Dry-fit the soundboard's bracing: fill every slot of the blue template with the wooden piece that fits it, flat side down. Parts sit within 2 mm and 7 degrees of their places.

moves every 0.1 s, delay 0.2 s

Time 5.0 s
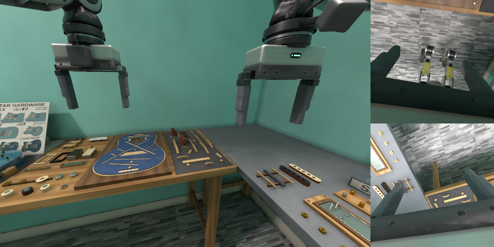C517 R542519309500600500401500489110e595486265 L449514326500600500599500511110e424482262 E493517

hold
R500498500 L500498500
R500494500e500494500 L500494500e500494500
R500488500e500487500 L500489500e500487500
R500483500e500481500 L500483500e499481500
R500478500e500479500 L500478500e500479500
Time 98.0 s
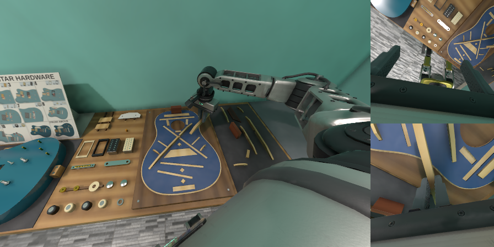C547 R518606358501600502426499567011e581550324 L413502300500600500586500551110e417470231 E469546

R473502513501520500500
R473503513501519500500
R474503513501519501500
R475504514501519501500
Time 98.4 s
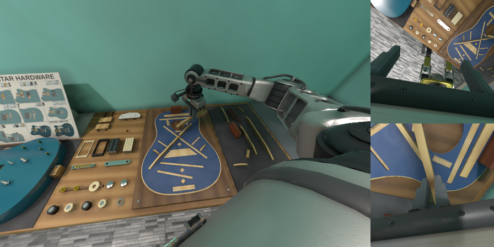C547 R507607363501600503448498585011e568553328 L413502300500600500586500551110e417470232 E469546

R474506514501519501500
R474509513501519500500
R478510511501516500500
R484512508501512501500
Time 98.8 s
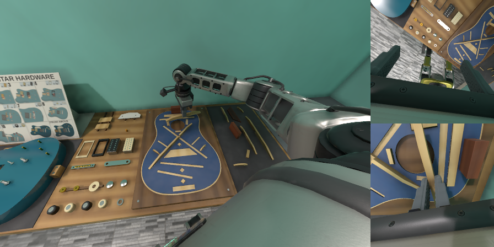C547 R495610370501600503478497597011e555555330 L413502300500600500586500551110e417470231 E469546

R491510505501507501500
R497506502
hold
hold
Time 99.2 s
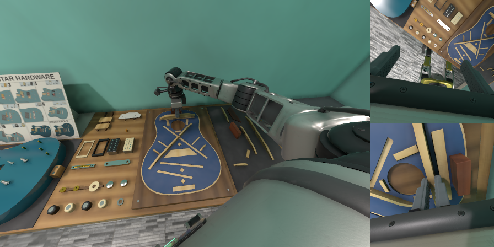C547 R490614372501600504490496599011e549556330 L413502300500600500586500551110e417470231 E469546

hold
R500502500
R499504499
R499504498
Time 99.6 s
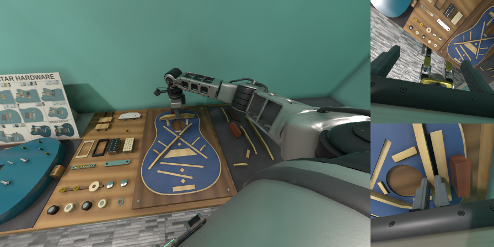C547 R490614372501600504489496599011e550556330 L413502300500600500586500551110e417470232 E469546

R500502498499500500500
R499501499498500500500
R499501500496500500500
R499502501
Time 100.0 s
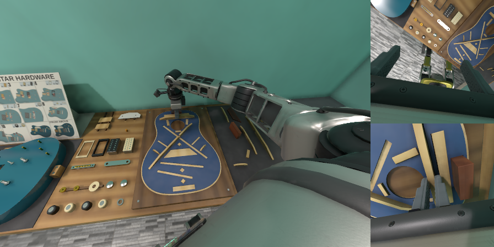C547 R490615372501600502489498599011e549557330 L413502300500600500586500551110e417470232 E469546

R500502501498500501500
hold
R500501500
hold
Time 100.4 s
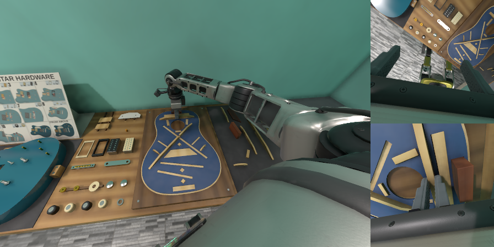C547 R490616372500600500489500599011e548557330 L413502300500600500586500551110e417470232 E469546

hold
R500501500500500500510
R500501500500500500509
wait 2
R503493501500501500500
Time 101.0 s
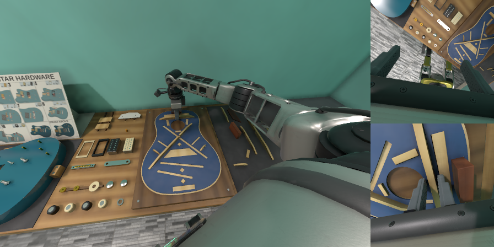C547 R490616372500600500489500599020e548557330 L413502300500600500586500551110e417470231 E469546

R509483501500504500500
R522478503501508500500
R537481505501513500500
R546487506501517500500
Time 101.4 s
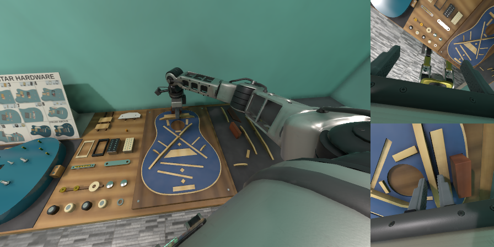C547 R492612372500600500493500600020e553555330 L413502300500600500586500551110e417470231 E469546

R549492506501519501500
R549495507501519501500
R549496508501518500500
R549497509501518500500
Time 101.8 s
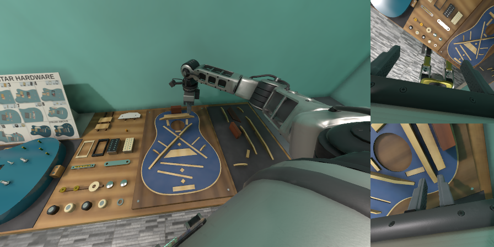C547 R514606375499600502522498598020e570553328 L413502300500600500586500551110e417470232 E469546

R549499509502518501500
R549500510502518501500
R549501510501519501500
R549503511501519501500
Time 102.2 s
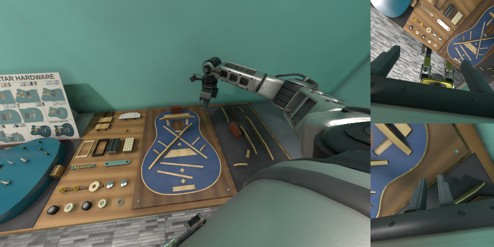C547 R532606378499600505544496590020e583549322 L413502300500600500586500551110e417470232 E469546

R548504512501518501500
R549504512501518501500
R548505512502518501500
R548507513502518501500
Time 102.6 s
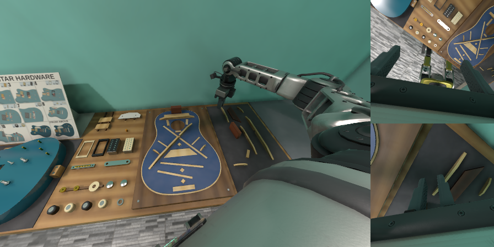C547 R553607383499600506566496575020e592546318 L413502300500600500586500551110e417470232 E469546

R548510513502518501500
R546512513501518501500
R541515512501516502500
R531516510501512501500
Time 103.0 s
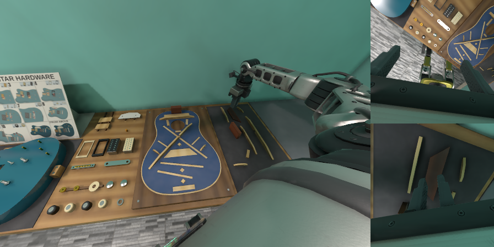C547 R574610388499600509584496554020e595546315 L413502300500600500586500551110e417470232 E469546

R520517507501507500500
R509513503501503500500
R503506501
hold
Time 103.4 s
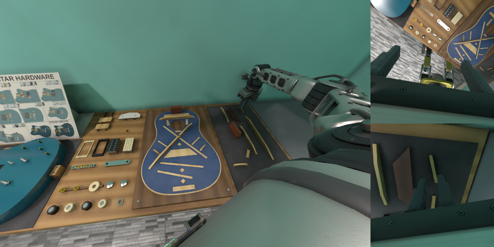C547 R586617392499600510591497540020e593548316 L413502300500600500586500551110e417470231 E469546

hold
R500500500
R500502500500500500497
R500506500
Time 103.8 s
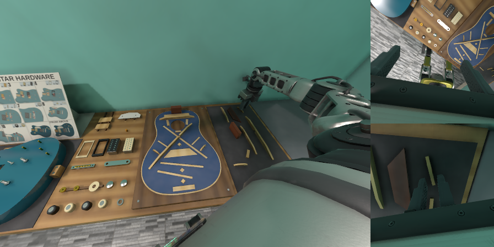C547 R586618392499599510592497540020e593548316 L413502300500600500586500551110e417470231 E469546

R500510500
R500511500
R499508500
hold
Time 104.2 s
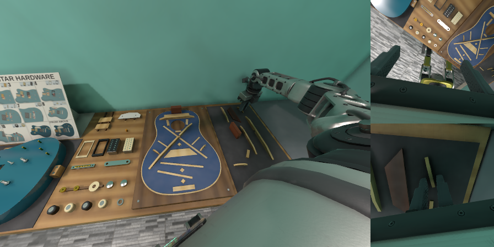C547 R586621392499599510592497540017e592550316 L413502300500600500586500551110e417470231 E469546

hold
hold
R501500500500500500483
hold
R500500500
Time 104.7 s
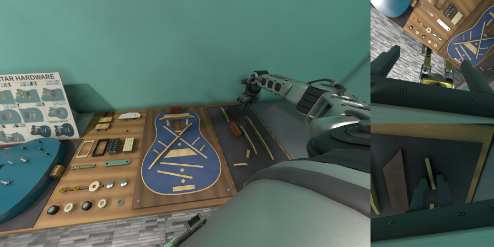C547 R586622392499599510592497540015e591550317 L413502300500600500586500551110e417470232 E469546

hold
R496495497500502500500
R489485491500505500500
R479479483500509500500
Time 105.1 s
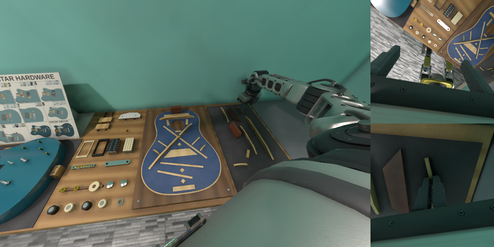C547 R585621392499599510592497539005e592550316 L413502300500600500586500551110e417470231 E469546

R468481474499514500500
R461486468499517499500
R459490466499518499500
R458492466499519500500
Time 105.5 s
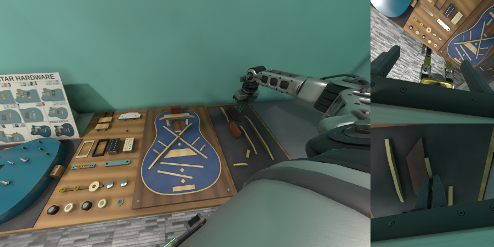C547 R573614382502599510598496522005e599544311 L413502300500600500586500551110e417470232 E469546

R458494466500519500500
R458496466500519499500
R458497465500519499500
R457498466500519500500
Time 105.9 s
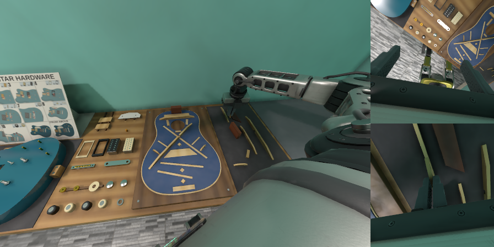C547 R555611368506599510600495494005e601543310 L413502300500600500586500551110e417470232 E469546

R457499466500519500500
R457500466501519499500
R457501466501519499500
R458502466501519499500e474519514
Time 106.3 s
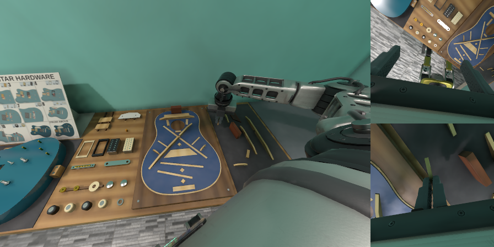C547 R537610353509599509594494468005e595549314 L413502300500600500586500551110e417470232 E469546

R458504466501519499500
R461505469502518499500
R467507473501515500500
R475508480501512500500
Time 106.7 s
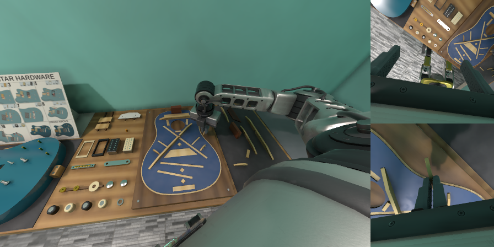C547 R520611339513599508582494443005e583558319 L413502300500600500586500551110e417470232 E469546

R483510486500508500500
R490508492500504500500
R496504497500502500500
hold
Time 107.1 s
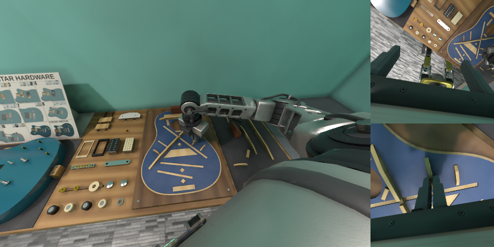C547 R511615332514599507575494434005e575564321 L413502300500600500586500551110e417470232 E469546

hold
R501503500
R500505500
R499504500
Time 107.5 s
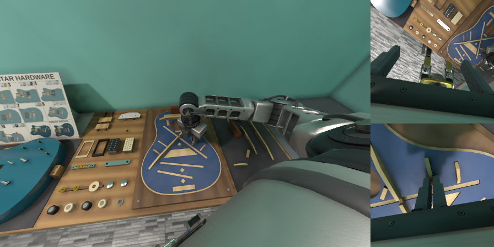C547 R511616332514599507574494433005e575564320 L413502300500600500586500551110e417470232 E469546

R498501500
R498501500502500502500
R499501499503500504500
R500501499501500506500
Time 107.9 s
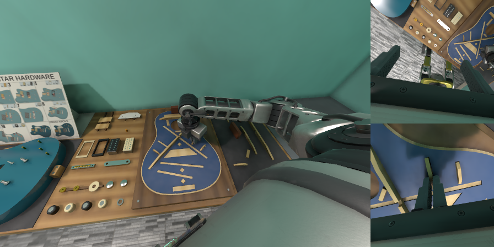C547 R511617332514599508574495433005e575565320 L413502300500600500586500551110e417470232 E469546

R500501500498500505500
R500501500498500503500
hold
hold
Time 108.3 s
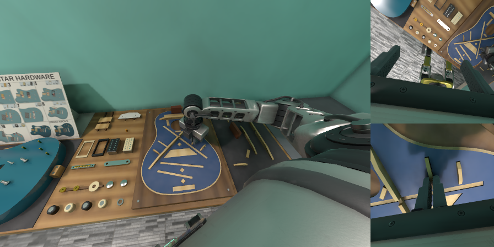C547 R511617332507600507574500433005e579564319 L413502300500600500586500551110e417470232 E469546

hold
hold
R500501500
R500501499
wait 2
R501501499500500500517
hold
R500501500
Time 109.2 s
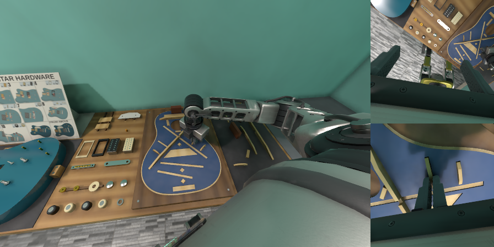C547 R511617332507599508574500433022e579564319 L413502300500600500586500551110e417470232 E469546

hold
R500493500
R502482500
R513475498499498500500
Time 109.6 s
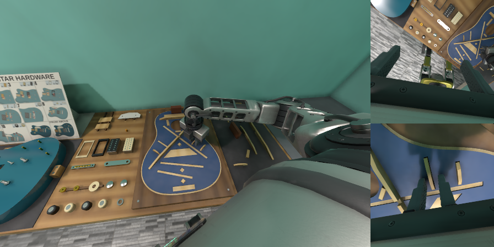C547 R511617332507599508574500433022e579563319 L413502300500600500586500551110e417470232 E469546

R528476495498496501500
R541482492498495501500
R547490490498494501500
R549496490498493501500
